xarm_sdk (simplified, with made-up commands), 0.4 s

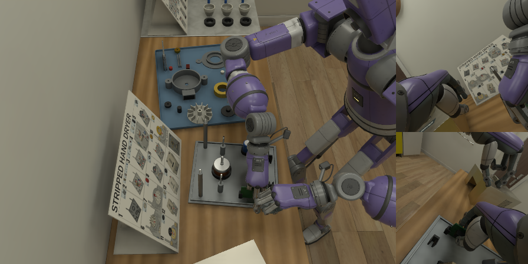R 482 98 60, -2 -4 -100, 53 85 -5, 12, tips 15 34 123, 24 60 125, 7 61 125, -10 42 56. L 549 202 173, 54 -19 -82, -77 28 -57, 12, tips 15 -33 125, 23 -60 126, 6 -61 125, -10 -40 66. Base. Camera 882 518 1027, -27 -57 -78, -90 44 -1
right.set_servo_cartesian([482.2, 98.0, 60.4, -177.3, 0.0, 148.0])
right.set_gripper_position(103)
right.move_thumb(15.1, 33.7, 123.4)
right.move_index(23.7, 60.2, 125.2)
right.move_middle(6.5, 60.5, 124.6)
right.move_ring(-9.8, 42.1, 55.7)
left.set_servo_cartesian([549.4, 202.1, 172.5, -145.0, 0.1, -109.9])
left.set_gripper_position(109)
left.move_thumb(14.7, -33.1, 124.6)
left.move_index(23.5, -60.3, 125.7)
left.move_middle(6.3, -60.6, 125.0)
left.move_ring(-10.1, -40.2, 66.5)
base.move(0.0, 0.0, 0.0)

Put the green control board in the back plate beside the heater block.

right.set_servo_cartesian([482.3, 97.9, 60.0, -177.3, 0.0, 148.0])
right.set_gripper_position(157)
right.move_thumb(15.2, 30.5, 123.7)
right.move_index(23.9, 63.9, 125.2)
right.move_middle(6.5, 64.2, 124.7)
right.move_ring(-9.8, 42.2, 55.6)
left.set_servo_cartesian([549.6, 202.3, 172.4, -145.0, 0.1, -109.9])
left.set_gripper_position(111)
left.move_thumb(15.1, -32.6, 124.4)
left.move_index(23.4, -59.6, 125.1)
left.move_middle(6.4, -60.6, 125.2)
left.move_ring(-9.6, -40.2, 66.3)
base.move(-0.1, 0.1, 0.0)
